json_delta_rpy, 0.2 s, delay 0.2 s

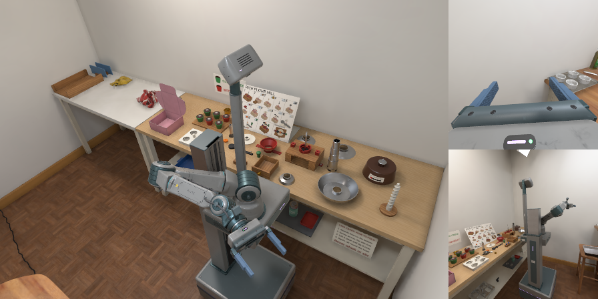R 371 -355 1255, 93 -33 -14, -33 -94 4, 110. Base. Camera 609 -751 2069, -51 58 -64, 80 59 -10

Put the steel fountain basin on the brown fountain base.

{"base": {"forward": 16.7, "left": 0.0, "turn_left": -0.1}}
